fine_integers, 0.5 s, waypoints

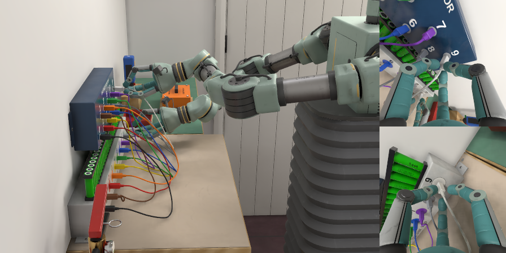R 695 -250 58, 96 1 -29, -29 0 -96, 22, tips 0 -19 146, 16 9 146, -17 9 146. L 708 -131 239, 96 0 -29, 29 0 96, 11, tips 0 10 142, 14 -7 144, -14 -7 145. Base. Camera 549 1194 635, -2 -93 -37, -100 2 0
69467,-24968,5805,-14317,14147,-10465,2153,0,-1871,14635,1622,918,14636,-1653,926,14632,70805,-13128,23925,14204,14179,10545,1096,0,981,14224,1363,-722,14430,-1353,-694,14486,0,0,0

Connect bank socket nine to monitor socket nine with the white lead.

69236,-24901,5769,-13882,13812,-10779,1282,0,-1500,14631,1223,718,14637,-1256,729,14632,70574,-13179,23842,13808,13937,10875,1143,0,1301,14677,1173,-716,14684,-1210,-702,14694,10,0,0
